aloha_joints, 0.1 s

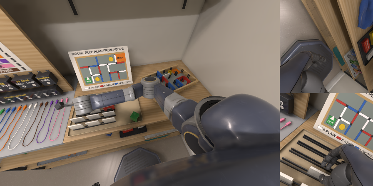R joints -4 67 -82 84 28 -89 101, 487 121 945, 5 20 -98, 98 -22 0, 16, tips 15 31 125, 24 62 125, 6 63 125, -10 41 66, -21 39 60. L joints 1 -24 61 66 53 -98 -2, 98 251 686, 6 -99 -14, -40 -15 90, 96, tips 15 12 123, 21 -106 124, 4 -106 125, -13 -107 122, -28 -104 102. Torso joints 612. Base. Head -25 52. Camera 100 -30 1466, 55 -26 -79, -42 -91 0
[0.026, -0.421, 1.064, 1.149, 0.932, -1.706, -0.027, 1.00, 0.015, 0.012, 0.123, 0.021, -0.106, 0.124, 0.004, -0.106, 0.125, -0.013, -0.107, 0.122, -0.028, -0.104, 0.102, -0.068, 1.167, -1.437, 1.465, 0.483, -1.549, 1.756, 0.17, 0.015, 0.031, 0.125, 0.024, 0.062, 0.125, 0.006, 0.063, 0.125, -0.010, 0.041, 0.066, -0.021, 0.039, 0.060, 0.612, 0.000, 0.000, 0.000, -0.435, 0.913]

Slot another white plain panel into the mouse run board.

[0.026, -0.421, 1.064, 1.150, 0.932, -1.706, -0.026, 1.00, 0.015, 0.012, 0.123, 0.021, -0.106, 0.124, 0.004, -0.106, 0.125, -0.013, -0.107, 0.122, -0.028, -0.104, 0.102, -0.068, 1.148, -1.447, 1.455, 0.466, -1.532, 1.762, 0.10, 0.015, 0.036, 0.125, 0.024, 0.058, 0.125, 0.006, 0.058, 0.125, -0.010, 0.041, 0.066, -0.022, 0.039, 0.060, 0.612, 0.000, 0.000, 0.000, -0.434, 0.913]
